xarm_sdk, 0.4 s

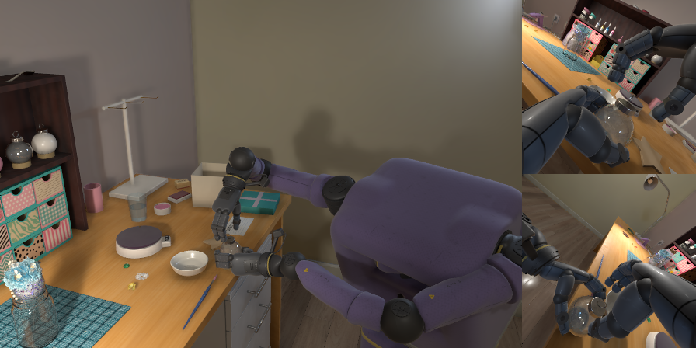R 528 -369 114, 4 1 -100, 95 32 4, 60, tips 17 2 105, 26 78 107, 7 78 107. L 523 -367 43, -24 -93 -26, -97 25 0, 58, tips 17 -3 106, 26 -77 106, 7 -77 106. Camera 1178 470 682, -63 -69 -36, -74 67 0
right.set_servo_cartesian([527.8, -369.2, 113.9, 177.8, 0.1, 108.9])
right.set_gripper_position(619)
right.move_thumb(17.2, 1.9, 105.4)
right.move_index(26.3, 77.6, 106.7)
right.move_middle(7.2, 77.6, 106.7)
left.set_servo_cartesian([523.5, -367.1, 42.8, 179.4, -74.9, -104.1])
left.set_gripper_position(598)
left.move_thumb(17.0, -2.9, 105.7)
left.move_index(26.3, -76.6, 106.3)
left.move_middle(7.2, -76.5, 106.3)

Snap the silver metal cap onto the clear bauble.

right.set_servo_cartesian([527.4, -369.1, 134.3, 178.2, 0.3, 104.7])
right.set_gripper_position(615)
right.move_thumb(17.3, 1.9, 105.4)
right.move_index(26.3, 77.8, 106.7)
right.move_middle(7.2, 78.6, 106.0)
left.set_servo_cartesian([527.8, -348.4, 56.5, 179.5, -74.9, -104.1])
left.set_gripper_position(443)
left.move_thumb(18.5, -11.9, 105.8)
left.move_index(26.3, -71.1, 106.6)
left.move_middle(7.2, -73.3, 106.6)
